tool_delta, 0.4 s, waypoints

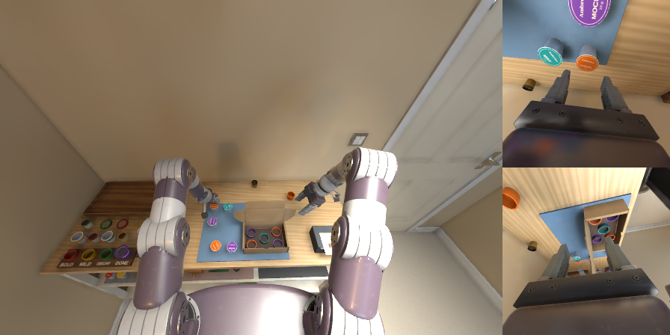R 229 683 459, -46 89 -1, 2 0 -100, 66. L -216 789 558, 4 90 43, -99 0 10, 58. Base. Camera 902, 0 69 72, 100 0 0

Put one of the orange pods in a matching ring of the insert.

R500500500500500500500 L500500505500500499500 B500500500
